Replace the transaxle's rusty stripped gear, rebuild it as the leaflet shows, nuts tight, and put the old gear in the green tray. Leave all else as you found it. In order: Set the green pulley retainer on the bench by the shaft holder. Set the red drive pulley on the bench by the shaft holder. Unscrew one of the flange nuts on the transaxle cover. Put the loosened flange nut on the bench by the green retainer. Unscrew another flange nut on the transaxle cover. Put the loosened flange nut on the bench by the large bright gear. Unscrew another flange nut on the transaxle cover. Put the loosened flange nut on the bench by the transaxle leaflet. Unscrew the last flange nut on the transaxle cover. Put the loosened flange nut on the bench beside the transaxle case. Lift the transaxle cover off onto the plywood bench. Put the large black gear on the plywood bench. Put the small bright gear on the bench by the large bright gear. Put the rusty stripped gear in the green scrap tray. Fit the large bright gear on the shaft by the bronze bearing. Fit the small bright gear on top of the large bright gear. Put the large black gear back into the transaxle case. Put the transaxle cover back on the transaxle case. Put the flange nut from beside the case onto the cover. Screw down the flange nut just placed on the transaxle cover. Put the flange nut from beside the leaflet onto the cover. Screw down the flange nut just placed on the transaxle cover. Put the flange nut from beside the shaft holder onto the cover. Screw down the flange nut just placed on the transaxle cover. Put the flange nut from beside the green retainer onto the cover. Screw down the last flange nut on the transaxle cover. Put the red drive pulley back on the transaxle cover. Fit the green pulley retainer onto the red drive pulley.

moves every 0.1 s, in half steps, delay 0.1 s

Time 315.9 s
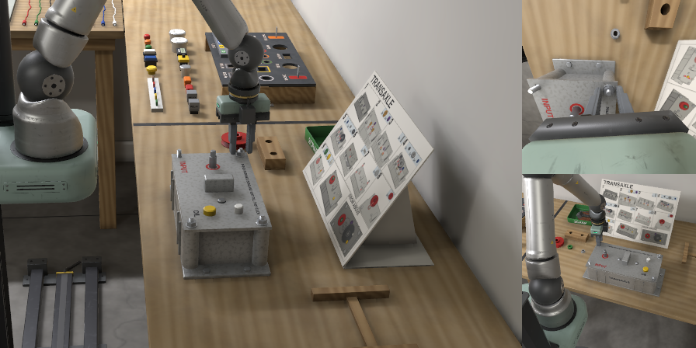C527 R499712691500600500593500538027e439587701

R500500500500386500500
R500500500500386500500
R500500500500388500500
R500500500500388500500
R500500500500386500500
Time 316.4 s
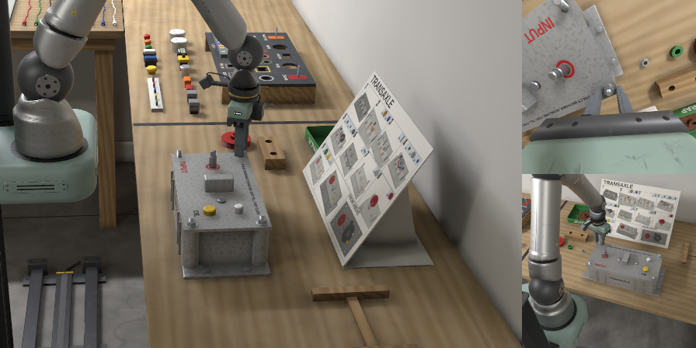C527 R499712691500600500509500600027e439586692

R500500500500386500500
R500500500500388500500
R500500500500386500500
R500500500500386500500e501500481
R500500500500388500500
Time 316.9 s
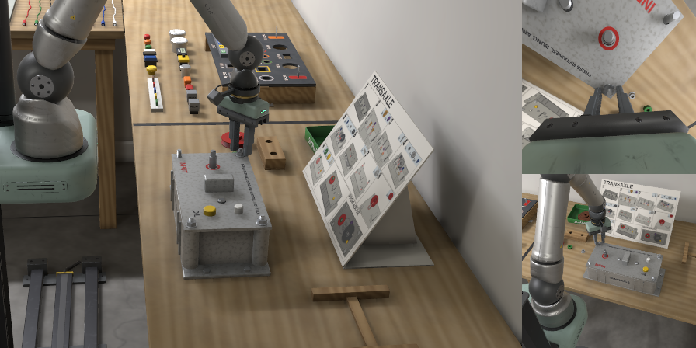C527 R499712691500600500422500563027e440585684

R500500502500388500500
R500500500500388500500
R500500500500386500500
R500500500500386498500
R500500500500386498500
